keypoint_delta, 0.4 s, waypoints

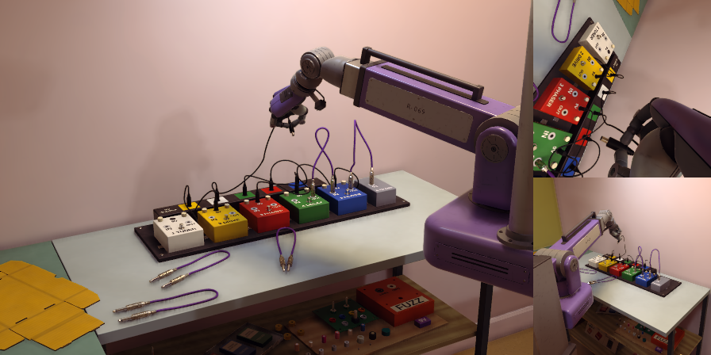R 52 508 1799, 22 77 59, -97 22 6, 0, tips 17 37 105, 20 56 103, 7 33 70, -8 28 65, -17 31 57. Base. Camera 797, -1 34 94, 100 2 0

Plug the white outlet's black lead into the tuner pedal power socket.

R349529503511460535511457542t503517488i504485489m500500500r500500499l501500501 B500500500
